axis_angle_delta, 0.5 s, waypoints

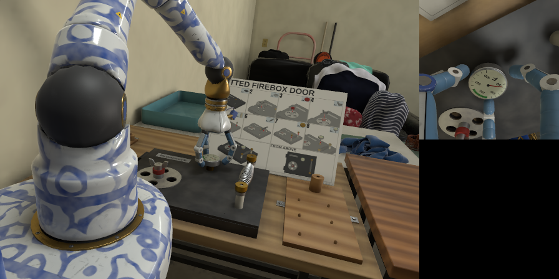R 498 -79 59, 0 0 -100, -81 -59 0, 63, tips 0 -40 147, 34 20 146, -34 19 147. Camera -272 -256 414, 91 22 -35, 27 -96 9

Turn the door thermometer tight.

position: 0.0 0.0 0.0; rotation: 0.00 0.00 1.00 65.5; gripper: 6.4; thumb: 0.0 0.0 0.0; index: 0.0 0.0 0.0; middle: 0.0 0.0 0.0
